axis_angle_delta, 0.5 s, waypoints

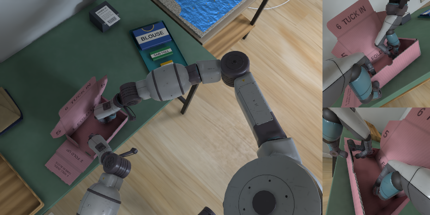R 773 -13 23, 0 1 -100, 60 80 0, 0, tips 20 50 152, 25 62 154, 9 56 79. L 687 103 42, 17 0 -98, -98 3 -17, 10, tips 24 -38 133, 26 -80 135, 8 -55 93. Base. Camera 312 320 1509, 20 -35 -91, -71 -70 11

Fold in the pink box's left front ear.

right position: -0.1 -0.3 -2.1; rotation: -0.48 0.14 0.87 1.0; thumb: 0.5 2.9 -1.3; index: 0.5 -2.6 -1.4; middle: 0.0 0.0 0.0
left position: 0.1 0.0 -0.4; rotation: 0.73 -0.30 0.62 0.2; gripper: 0.0; thumb: 0.2 -1.9 -0.8; index: 0.3 1.8 -0.7; middle: 0.0 -0.2 -0.5
base: 0.0 0.0 0.0
